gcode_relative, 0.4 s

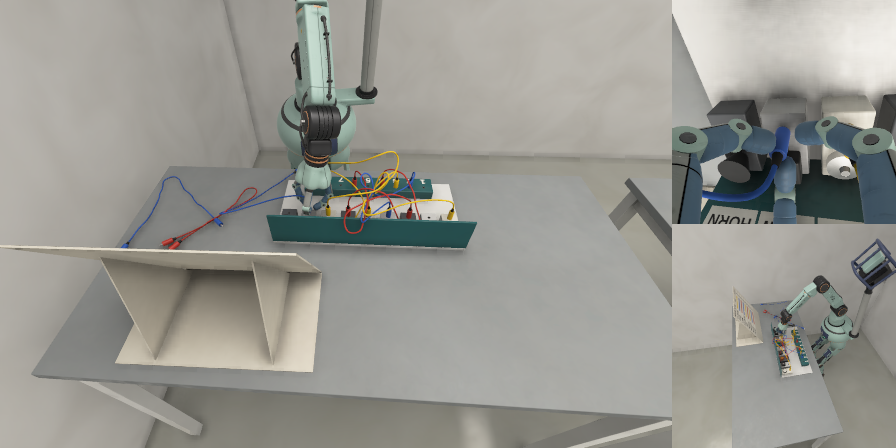R 499 -55 62, 8 -19 -98, 73 68 -7, 18, tips 0 -16 132, 16 9 141, -14 9 132. Base. Camera 1130 -36 688, -67 6 -74, 11 99 -2

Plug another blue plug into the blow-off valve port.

G91 G1 X0.4 Y-0.2 Z13.0 A2.1 B1.3 C-0.3 S24.1
M100 (thumb) 0.0 -2.1 0.1
M100 (index) 0.1 -0.4 -7.8
M100 (middle) -1.6 -0.5 0.1
